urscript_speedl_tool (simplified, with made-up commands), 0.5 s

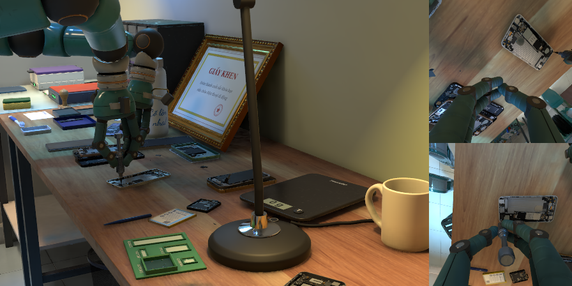R -205 326 1168, 1 100 0, 73 0 68, 5, tips 0 -11 145, 12 10 146, -12 11 146. L -202 335 1324, -20 95 -24, -33 -29 -90, 0, tips 0 4 144, 12 -4 146, -12 -5 146. Base. Camera 391, -1 25 97, 100 2 0

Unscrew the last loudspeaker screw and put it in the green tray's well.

right: speedl(in_tool([0.000, 0.001, 0.002, 0.00, 0.00, 0.00]), a=5)
right: rq_move(255)
right: set_thumb([0.000, 0.015, -0.009])
right: set_index([0.000, -0.010, -0.006])
right: set_middle([0.000, -0.010, -0.004])
left: speedl(in_tool([0.000, 0.000, 0.000, 0.00, 0.00, 0.00]), a=5)
left: rq_move(255)
left: set_thumb([0.000, 0.000, 0.000])
left: set_index([0.000, 0.000, 0.000])
left: set_middle([0.000, 0.000, 0.000])
set_base([0.000, 0.000, 0.000])
